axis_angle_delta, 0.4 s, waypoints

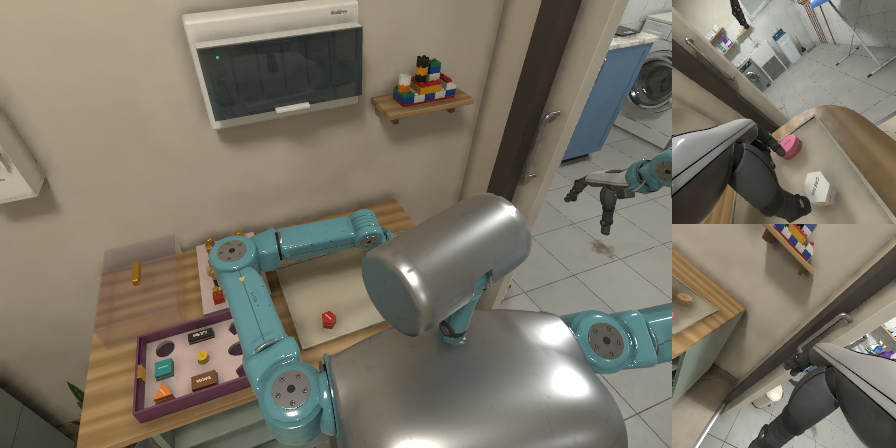R 398 -463 256, 0 0 -100, 100 0 0, 96, tips 15 -12 123, 21 106 124, 4 106 125. L 464 -54 73, -1 0 -100, -34 94 0, 43, tips 15 -7 124, 15 -86 125, 6 -44 74. Base. Camera -146 208 826, 74 -12 -66, -19 -98 -3

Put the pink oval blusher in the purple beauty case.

right position: 0.0 0.1 -0.1; rotation: 0.61 0.79 0.06 0.1
left position: 2.5 -7.2 -1.4; rotation: 0.05 -0.25 0.97 1.6; gripper: 4.3; thumb: 0.0 0.0 0.0; index: 0.0 0.0 0.0; middle: 0.0 0.0 0.0
base: 0.0 0.0 0.0
